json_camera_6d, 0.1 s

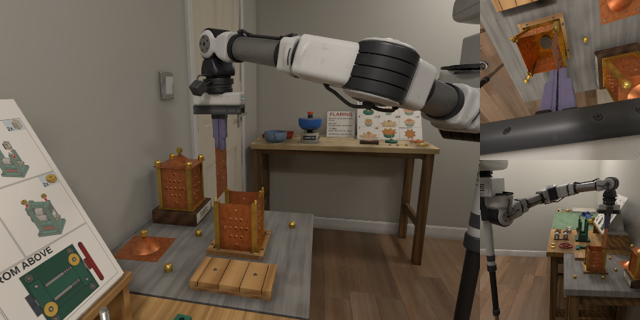R -46 -37 749, 2 97 23, -97 -4 24, 0. Base. Camera 1188, -2 -97 -23
{"arm": {"position": [-0.046, -0.037, 0.749], "rotation": [-0.239, 0.226, -0.944, -0.971, -0.037, 0.237], "gripper": 0.000}, "base": [0.000, 0.000, 0.000]}

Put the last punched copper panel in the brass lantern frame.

{"arm": {"position": [-0.046, -0.028, 0.751], "rotation": [-0.239, 0.226, -0.945, -0.971, -0.037, 0.236], "gripper": 0.000}, "base": [0.000, 0.000, 0.000]}
